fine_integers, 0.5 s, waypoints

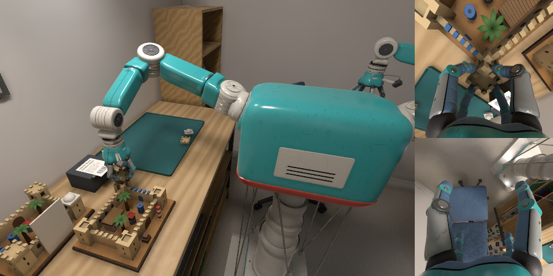R 344 -240 261, 0 0 -100, 0 100 0, 126, tips 0 -73 123, 72 0 123, 0 72 123, -72 0 123. L -188 585 112, -1 -1 -100, -100 2 1, 39, tips 0 27 123, 26 0 123, 0 -26 123, -26 0 123. Base. Camera -661 158 632, 81 22 -54, 27 -96 1
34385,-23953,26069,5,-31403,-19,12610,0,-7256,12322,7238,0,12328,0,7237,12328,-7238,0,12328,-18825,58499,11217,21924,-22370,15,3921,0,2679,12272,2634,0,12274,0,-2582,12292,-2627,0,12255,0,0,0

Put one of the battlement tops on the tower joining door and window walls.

34437,-23958,26049,4,-31406,-13,12610,0,-7253,12323,7235,0,12329,0,7235,12329,-7235,0,12329,-19912,58552,10622,21961,-22393,-127,2430,0,1865,12012,1320,0,11813,0,-1270,11844,-1324,0,11798,-14,2,0
